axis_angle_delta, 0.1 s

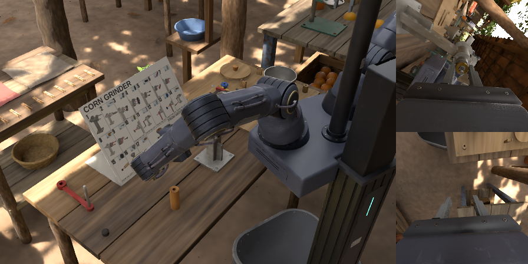R 409 -441 1151, 0 0 -100, 94 33 0, 52. L 204 390 1015, 34 -94 -1, 47 16 87, 31. Base. Camera -684 914 1856, 66 -40 -64, -52 -85 -1

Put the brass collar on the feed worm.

right position: 0.0 0.0 0.0; rotation: 0.99 0.12 0.04 0.1
left position: 0.2 -0.7 0.1; gripper: 0.0
base: 0.0 0.0 0.0
